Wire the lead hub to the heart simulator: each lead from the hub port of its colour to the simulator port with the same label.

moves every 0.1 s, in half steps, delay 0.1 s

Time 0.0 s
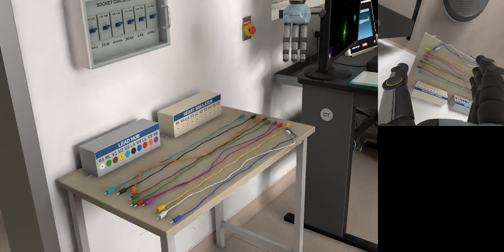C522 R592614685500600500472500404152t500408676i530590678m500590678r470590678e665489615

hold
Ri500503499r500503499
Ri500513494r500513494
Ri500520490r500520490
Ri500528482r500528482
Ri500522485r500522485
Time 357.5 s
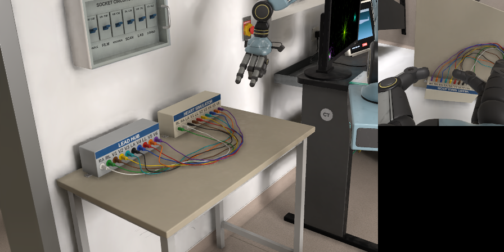C522 R559649717491600499450495414050t500462659i530623659m500536661r470625657e663526686

done
